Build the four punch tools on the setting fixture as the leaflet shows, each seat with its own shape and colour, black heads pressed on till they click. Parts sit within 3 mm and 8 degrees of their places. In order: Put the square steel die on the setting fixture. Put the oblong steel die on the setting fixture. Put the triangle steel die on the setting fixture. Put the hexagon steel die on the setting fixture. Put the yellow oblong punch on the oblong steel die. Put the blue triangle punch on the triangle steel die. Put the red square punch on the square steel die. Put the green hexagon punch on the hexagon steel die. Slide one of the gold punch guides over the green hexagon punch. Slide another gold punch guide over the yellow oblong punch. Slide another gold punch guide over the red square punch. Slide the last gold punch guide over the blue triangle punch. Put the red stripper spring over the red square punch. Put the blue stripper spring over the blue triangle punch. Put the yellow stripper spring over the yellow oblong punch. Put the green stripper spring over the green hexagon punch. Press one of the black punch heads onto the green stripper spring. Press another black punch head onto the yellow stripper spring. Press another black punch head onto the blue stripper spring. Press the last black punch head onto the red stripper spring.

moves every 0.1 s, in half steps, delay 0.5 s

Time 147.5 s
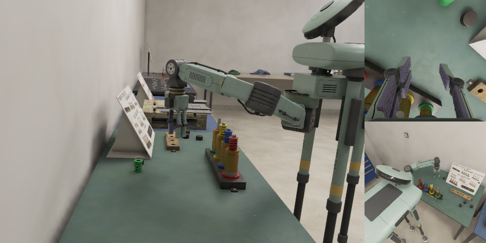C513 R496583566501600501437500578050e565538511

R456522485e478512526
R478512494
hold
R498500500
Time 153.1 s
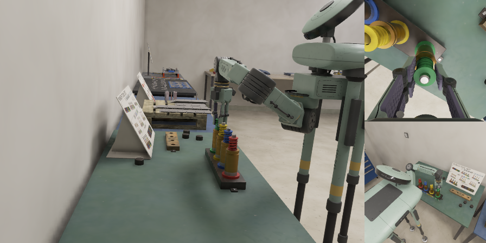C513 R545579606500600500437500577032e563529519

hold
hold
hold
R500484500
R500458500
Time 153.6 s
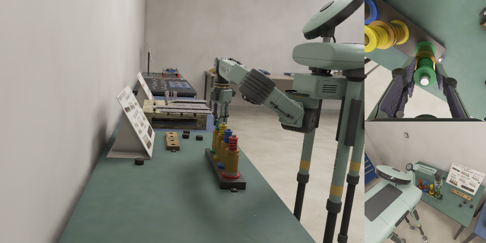C513 R545580606500600500437500577036e563529519

R498444510
R494442526
R489460548e459492549
R483486576e441500569
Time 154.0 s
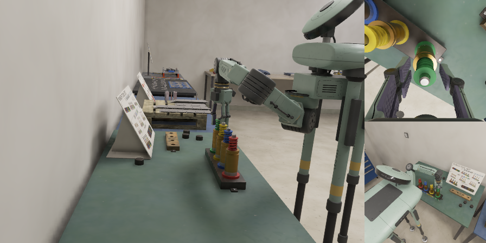C513 R545580606500600500437500577050e563529518

R477514594500500500504e437504585
R477540602e429528591
R479556602e437534589
R477564602e451524589
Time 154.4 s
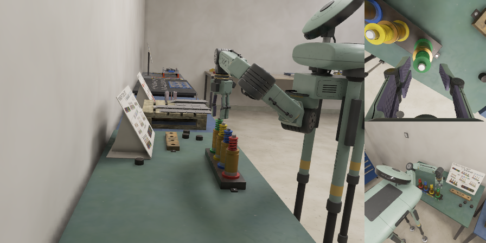C513 R544569609500600500437500577050e562525522

R477564600e461520588
R479566600e465524590
R477566598e471528588
R477566600e477530592
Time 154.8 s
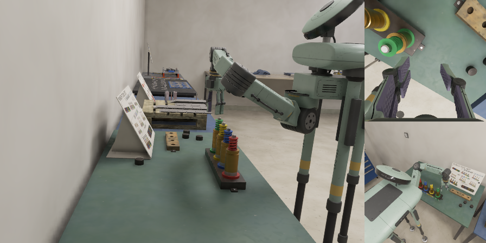C513 R540571628500600499437501577054e548527540

R479562598
R479558590
R483548572
R487536554
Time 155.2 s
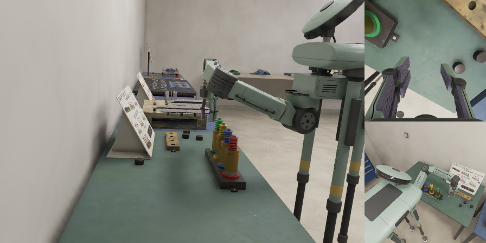C513 R535584650501600499437501577054e538532561

R492522532
R496510512
R498502502
hold
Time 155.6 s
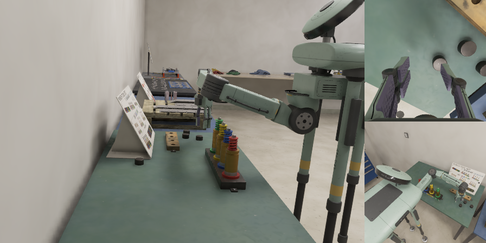C513 R531598671501600499437501577054e534540581

hold
R502520500e500500498
R504538500
R502544500
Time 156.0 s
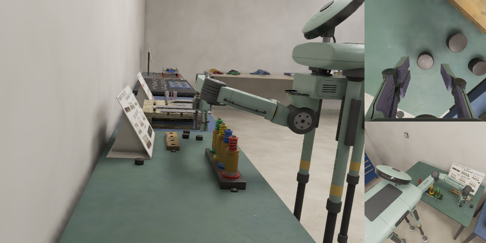C513 R529603679500600499437501577054e534543589

R502542502
R502536500
R500524500502500500460
R500512500500500500460
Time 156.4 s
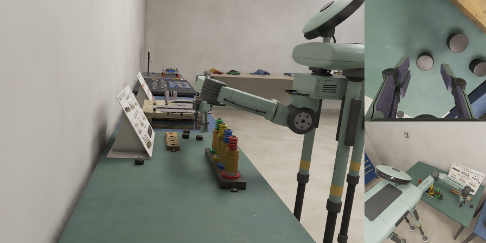C513 R529606679500600500437500577054e534543589

R500506500500500500460
R500502500500500500460
R498500498500500500460
R500500500500500500490
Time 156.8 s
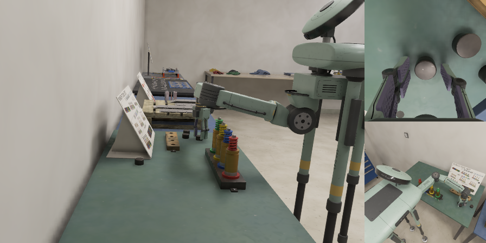C513 R529614679500600500437500578054e533548589

R500500500500500500490
R500500500500500500490
R500500500
hold
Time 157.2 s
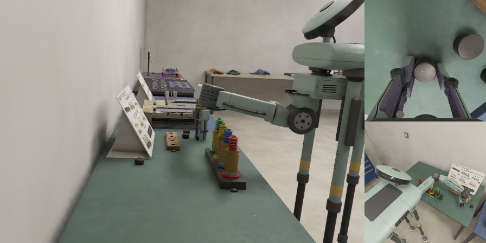C513 R529616679500600500437500578037e533549589

hold
R502476486
R506450468e502470468
R513434442e507454442
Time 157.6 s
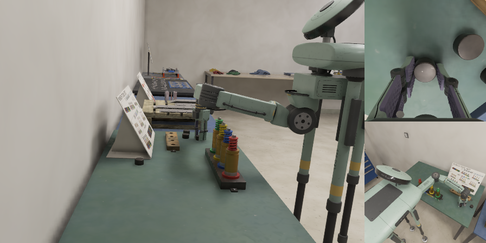C513 R529616679500600500437500577036e533549589

R519428418
R521424404
R521424402
R521422400e527460406
R521422400e535460408
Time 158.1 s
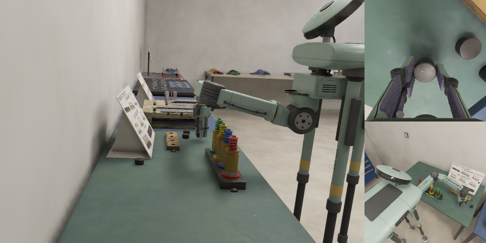C513 R530609674500600500437499577036e533546585

R521422398e539468408
R521424402e541478415
R523422398e549480413
R523428400e551486419
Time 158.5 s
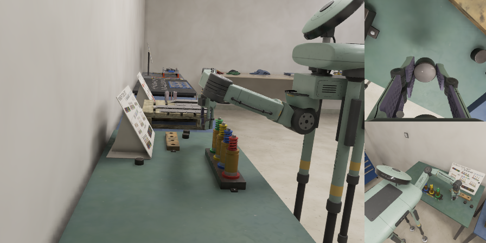C513 R535592653499600501437499577036e536537565

R521446402
R519466408
R515490430
R511508456
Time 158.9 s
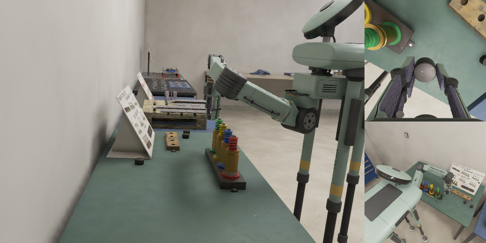C513 R539575631499600501437499577036e545530544

R504510480
R500504492
hold
hold
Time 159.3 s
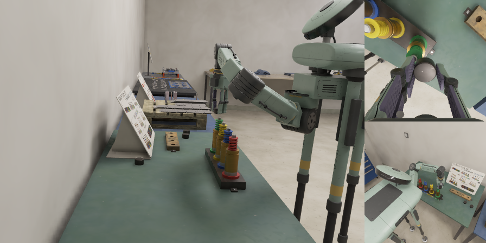C513 R544565610499600501437499577036e556530526

R500502502
R502506502
R502516502
R502524500
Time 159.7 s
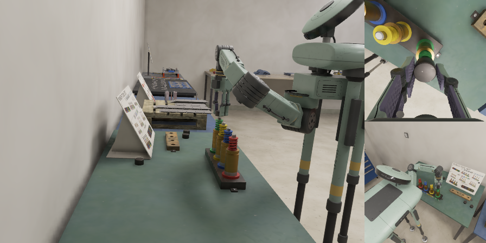C513 R545567606500600500437500578036e558532521

R500524500
R500524500
R500522500
hold
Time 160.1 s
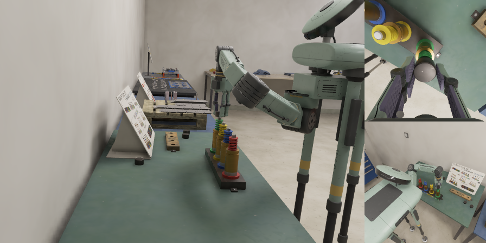C513 R545568607500600500437500578036e558533521

hold
R500506500
R500498500
R500490500
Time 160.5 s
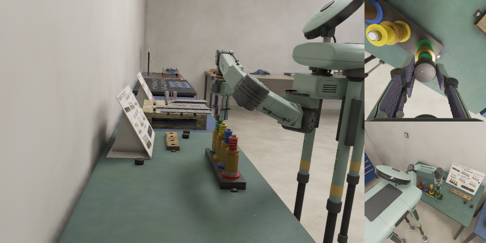C513 R545572607500600500437499577036e558535520

R500482500
R500482500
R500488500
hold
hold
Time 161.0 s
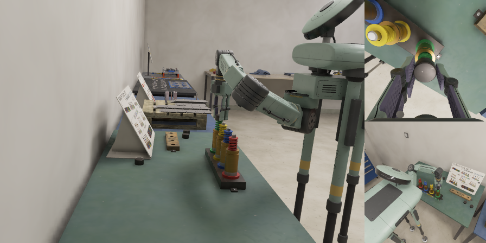C513 R545572607500600500437500577036e558535520

hold
R500506500
R500516500500500500517
R500512500
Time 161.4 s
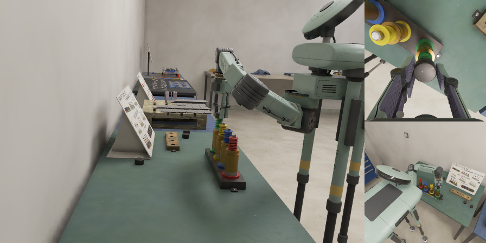C513 R545569607500600500437500577036e558534521

hold
hold
hold
hold
R500496502
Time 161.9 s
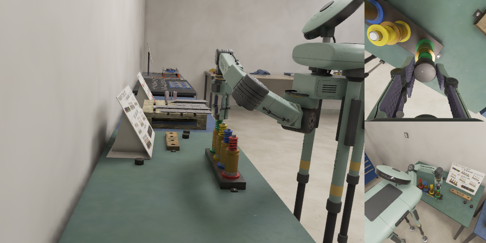C513 R545571607500600500437500578037e558535520

R500476504
R498458510
R490462530498498502500
R481478552498496502500
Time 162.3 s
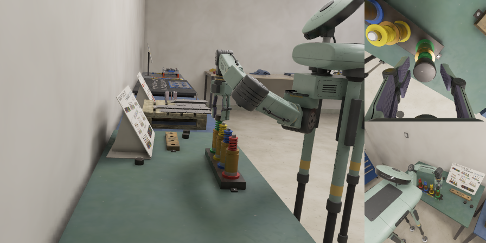C513 R545572607500600500437500577053e558535520

R473494576498494504500e471460570
R469508596496492506500
R467526602496492506500
R465540604496492506500e445516601
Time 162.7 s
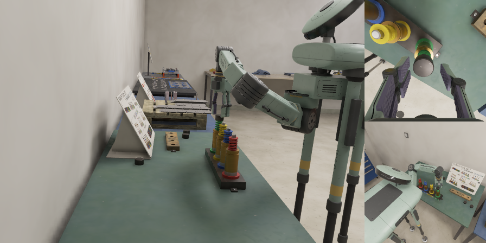C513 R545567608500600500437500577053e558532522

R465546602498492506500e447530603
R467548602498492506500
R467548602498492506500
R467548602498494506500
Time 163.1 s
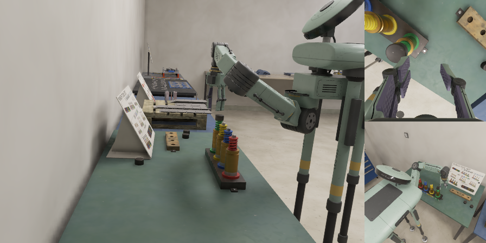C513 R539564623498600497433500575053e551524538

R467550602498494506500
R467550602498492506500e493520606
R467548600496492506500e501522608
R467548600496494506500e507532610
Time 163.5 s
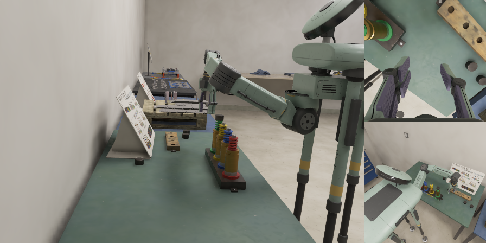C513 R532574646495600493429501570053e541527561

R465550602498494506500e515538612
R467550602498492506500e527536616
R469546592498492506500e537530610
R473542584498494506500e543534605
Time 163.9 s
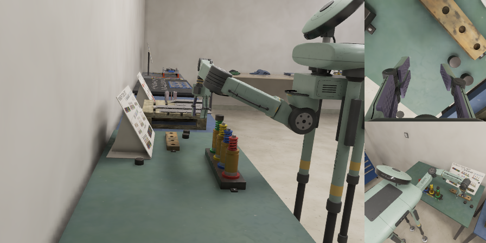C513 R524584669492599490425501566053e537531585

R479532564e537530582
R485522542500498504500
R490512522
hold
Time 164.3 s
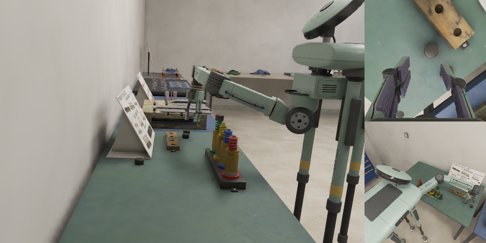C513 R517595691490598485421501561053e541539611

hold
hold
R502520500
R502538500
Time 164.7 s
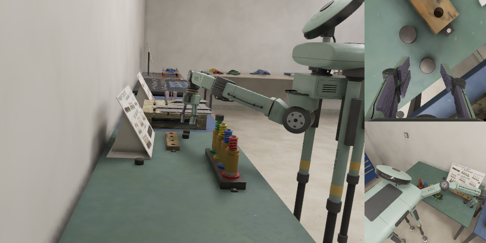C513 R513601705489598483419501558053e550545630

R502546500
R500544500
R500534500
R500524500500500500460
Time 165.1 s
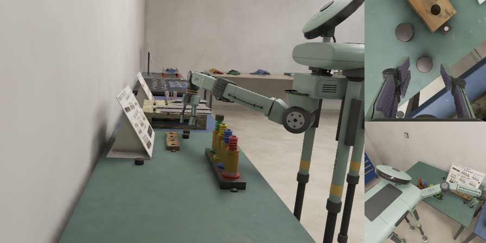C513 R512602706488598484419500558053e551546631

R500512500500500500460
R500504500500500500460
R500502500500500500460
R500502500500500500462
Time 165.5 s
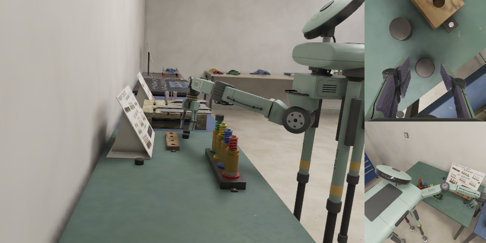C513 R512611706488598484419500558053e549550630

hold
hold
R504478486
R510456468500502500500e478464460
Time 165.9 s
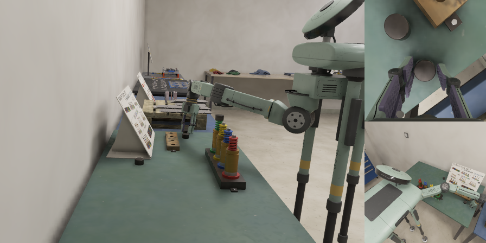C513 R512614706488598483419500558038e549552630

R515442442500506500500e469446428
R523440416500506500500e461444402
R527438400500508498500e465442388
R529438394498508498500e477444388
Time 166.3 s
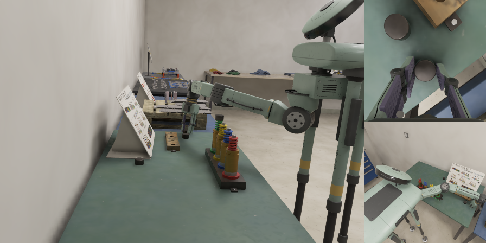C513 R512614706488598484419500559037e549552630

R529440394498508498500e487448392
R531440392498508498500e495450390
R531440392498508498500e499466392
R529442394498508498500e499490398
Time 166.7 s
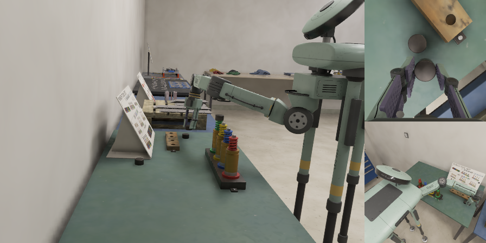C513 R516604694486598484421498561037e542542615

R529440392498508498500
R529440392498508498500
R529440396496508498500
R529440394498508498500
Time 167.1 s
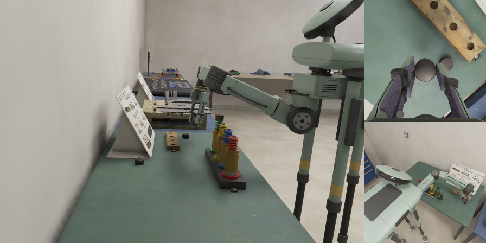C513 R522591671485598486425498566037e538530589

R529442394498508498500e539482402
R529442392498508498500e545486403
R531454392498508498500e553492403
R531468386498510498500e561502397
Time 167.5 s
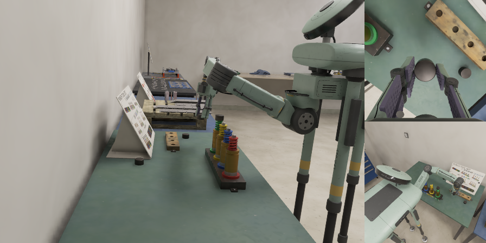C513 R529578647484598487430498571037e540527565

R531482384498510498500
R533494380498510498500e569530395
R531504390498508498500e587516401
R525508408498506500500e591508419
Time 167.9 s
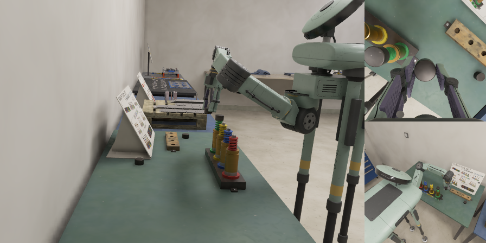C513 R535565624484598488434499575037e548523543

R519516436498506500500e575504445
R510520462e556496467
R504512482e530494484
Re510496494
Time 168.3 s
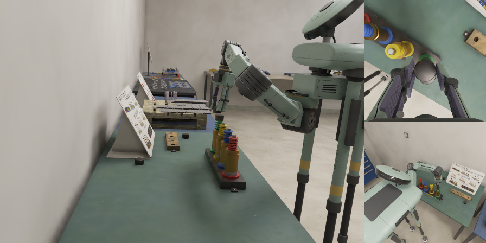C513 R542561599483598489440499580037e563527520

hold
R500500500
hold
hold
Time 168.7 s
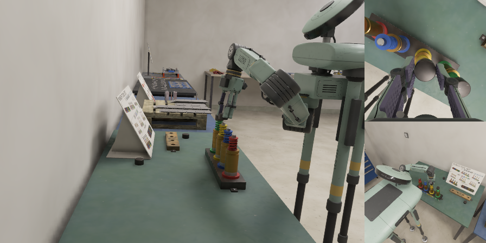C513 R547565584482598489444499583037e579528506

R500502500
R502506500
R502516500
R500524500
R500524500
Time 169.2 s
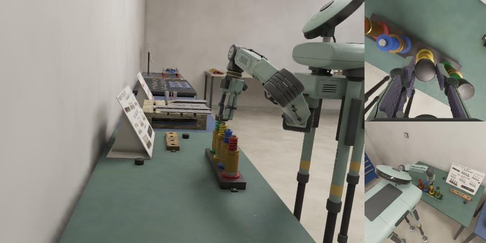C513 R547565583482598488444500583037e581528506

R500524500
R500522500
hold
hold
